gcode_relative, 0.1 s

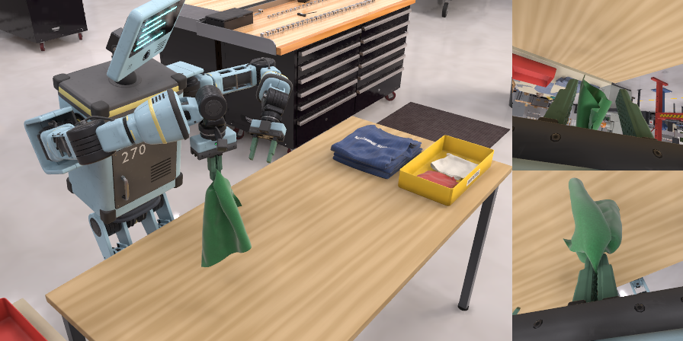R 508 -75 421, -1 0 -100, -25 -97 0, 4. L 385 235 298, 27 -69 -67, 93 37 0, 51. Base. Camera 1406 -871 1138, -59 63 -51, 74 68 -2

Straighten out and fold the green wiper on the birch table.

T1 G91 G1 X0.0 Y0.0 Z0.0 A0.0 B0.0 C0.0 S5.1
